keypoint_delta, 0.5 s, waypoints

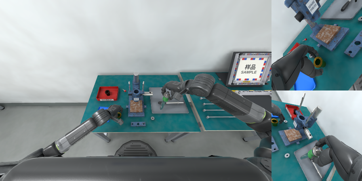R 194 466 317, 0 100 0, -51 0 86, 29, tips 15 25 124, 23 69 126, 6 68 126, -10 43 56, -22 42 50. L -132 657 273, 0 100 0, -33 0 -94, 50, tips 15 -14 124, 24 -79 125, 6 -80 126, -10 -40 66, -21 -39 59. Base. Head 0 52. Camera 1444, 0 79 61, 100 0 0

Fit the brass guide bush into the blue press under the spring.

R500498500492499513507499487t502530489i498482495m500485494r500500500l500500500 L500500500505500514495500486t500493500i500509500m500510500r500500499l500500500 B500500500
